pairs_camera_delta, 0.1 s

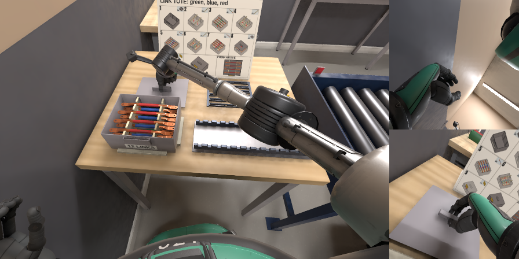R -137 -178 697, -22 57 79, 6 -80 59, 10, tips 15 33 125, 24 58 126, 6 58 125, -10 40 63, -21 39 57. L -274 131 257, 34 -94 -7, 88 29 37, 21, tips 15 -29 124, 21 -64 126, 4 -65 125, -12 -65 122, -28 -67 110. Base. Head -10 49. Camera 482, 1 -59 -81

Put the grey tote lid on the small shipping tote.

R: position x=+0 y=-4 z=-5 grip=-10 thumb thumb_x=+1 thumb_y=+11 thumb_z=-3 index index_x=-1 index_y=-6 index_z=-2 middle middle_x=+0 middle_y=-4 middle_z=-2 ring ring_x=+0 ring_y=+0 ring_z=-3 little little_x=+1 little_y=+0 little_z=-2 | L: position x=+0 y=+0 z=+0 thumb thumb_x=+0 thumb_y=+0 thumb_z=+0 little little_x=+0 little_y=+0 little_z=+0
